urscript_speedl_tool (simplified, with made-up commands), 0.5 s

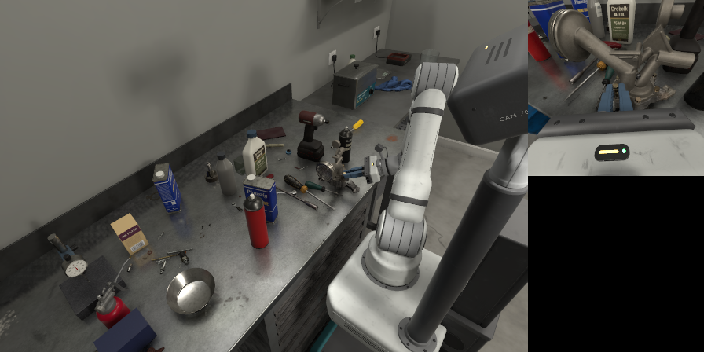R 261 776 903, -90 37 24, 25 -2 97, 10. Base. Camera 853, -6 64 77, 100 10 0

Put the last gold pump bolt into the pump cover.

speedl(in_tool([-0.004, 0.000, 0.002, 0.00, 0.00, 0.00]), a=5)
rq_move(255)
set_base([0.000, 0.000, 0.000])
